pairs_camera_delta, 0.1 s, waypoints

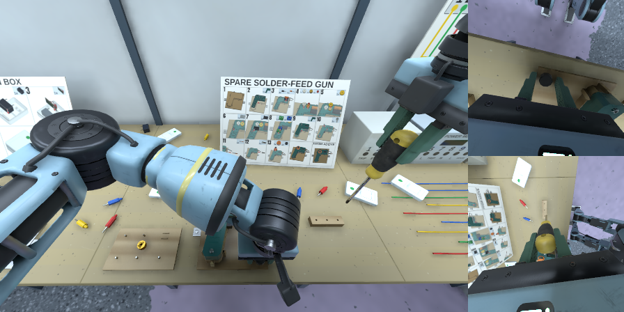R 267 -13 289, 0 71 71, 22 69 -69, 31. L 62 244 420, -1 71 71, -100 0 -1, 38. Base. Head 0 45. Camera 492, 0 -71 -71

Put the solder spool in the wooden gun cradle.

R: position x=+0 y=+0 z=+0 rotation rx=+0.4 ry=-0.6 rz=+0.1 grip=-31 | L: position x=+0 y=-11 z=-11 rotation rx=+0.2 ry=-0.4 rz=-0.4 | base forward=+0 left=+0 turn_left=+0.0 | head pan=+0.0 tilt=-0.1
